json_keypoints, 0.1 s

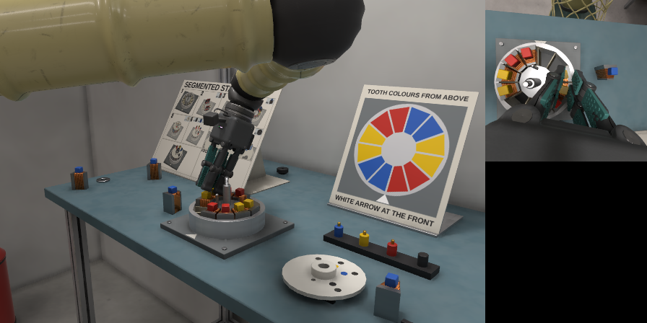R 653 -174 87, -41 11 -91, 25 97 0, 16. Base. Camera 92 -854 368, 67 70 -26, 72 -69 0
{"arm": {"points": [702.8, -187.0, 195.5, 649.1, -191.3, 86.9, 657.9, -156.9, 86.9]}, "base": [0.0, 0.0, 0.000]}

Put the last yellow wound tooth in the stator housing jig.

{"arm": {"points": [702.4, -186.7, 194.2, 646.8, -198.0, 85.6, 659.2, -149.8, 85.6]}}
